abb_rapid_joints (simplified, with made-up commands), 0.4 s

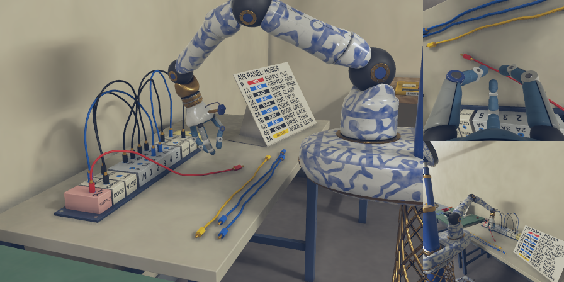R joints -20 57 -40 87 24 64 -65, 506 -87 102, -31 -14 -94, 70 64 -33, 24, tips 0 -20 146, 17 10 147, -17 10 146. Torso joints 595. Base. Camera 110 1279 530, 27 -92 -27, -96 -27 -3
MoveAbsJ [-20.0,56.7,-39.9,87.3,24.0,64.3,-65.5], v10, fine, tool0;
g_MoveTo 23.9;
Set_thumb [0.0,-19.8,146.5];
Set_index [17.2,10.3,146.9];
Set_middle [-17.4,9.7,146.4];
Set_torso [594.7];
Set_base [0.0,0.0,0.0];

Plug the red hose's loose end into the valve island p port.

MoveAbsJ [-26.1,63.0,-43.6,85.2,14.9,65.5,-62.2], v80, fine, tool0;
Set_index [17.1,10.3,147.0];
Set_middle [-17.3,10.4,146.2];
